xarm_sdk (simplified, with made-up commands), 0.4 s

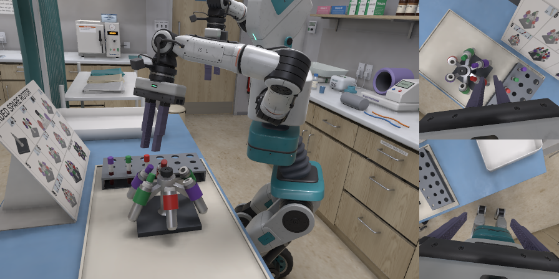R 299 57 281, 0 0 -100, 0 -100 0, 128. L 335 537 167, 7 25 -97, 96 -26 0, 25. Base. Camera 13 1221 486, 22 -90 -37, -96 -26 6
right.set_servo_cartesian([299.0, 57.5, 280.9, 180.0, -0.1, 0.0])
right.set_gripper_position(850)
left.set_servo_cartesian([334.7, 537.3, 166.5, 179.9, -15.1, 74.7])
left.set_gripper_position(169)
base.move(0.0, 0.0, 0.0)

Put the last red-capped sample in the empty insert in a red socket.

right.set_servo_cartesian([299.1, 57.4, 280.9, 180.0, 0.0, 0.0])
left.set_servo_cartesian([367.6, 488.2, 155.7, 179.0, -4.9, 88.8])
